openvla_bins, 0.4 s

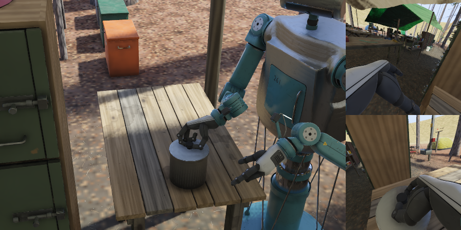R 54 117 1452, -33 92 -20, -89 -23 39, 11, tips 22 28 106, 18 63 108, 6 45 63. L 194 166 1241, -76 37 53, 32 -49 81, 62, tips 15 5 125, 15 -99 126, 6 -44 74. Base. Camera 992, 2 -85 -53

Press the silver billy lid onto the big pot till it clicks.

129 120 123 127 129 128 0 128 128 128 128 128 128 128 128 128 128 128 128 128 128 128 164 128 128 128 128 128 128 128 128 128 128 128 128
